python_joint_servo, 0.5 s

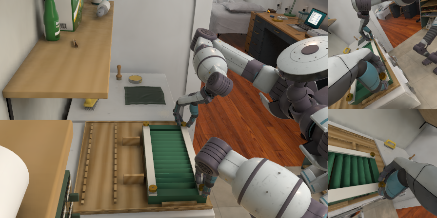R joints 147 48 -99 141 72 -108 125, 571 -165 79, 3 -3 -100, 79 -62 4, 21, tips 20 38 153, 35 77 154, 9 81 154. L joints 129 73 -83 118 125 -72 -51, 581 248 79, 0 -4 -100, 6 100 -4, 39, tips 22 -28 153, 33 -87 155, 9 -88 154. Torso joints 264. Base. Camera 873 1059 825, -14 -87 -48, -99 12 7
right.servo_j([2.570, 0.843, -1.727, 2.454, 1.255, -1.887, 2.186])
right.gripper.move(0.021)
right.move_thumb(0.020, 0.038, 0.153)
right.move_index(0.035, 0.077, 0.154)
right.move_middle(0.009, 0.081, 0.154)
left.servo_j([2.250, 1.271, -1.440, 2.059, 2.176, -1.251, -0.890])
left.gripper.move(0.039)
left.move_thumb(0.022, -0.028, 0.153)
left.move_index(0.033, -0.087, 0.155)
left.move_middle(0.009, -0.088, 0.154)
torso.move(0.264)
base.move(0.000, 0.000, 0.000)

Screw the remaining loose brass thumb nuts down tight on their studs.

right.servo_j([2.568, 1.024, -1.707, 2.510, 1.135, -1.575, 1.651])
right.gripper.move(0.029)
right.move_thumb(0.020, 0.034, 0.153)
right.move_index(0.034, 0.082, 0.154)
right.move_middle(0.009, 0.084, 0.153)
left.servo_j([2.251, 1.270, -1.439, 2.058, 2.177, -1.253, -0.889])
torso.move(0.263)
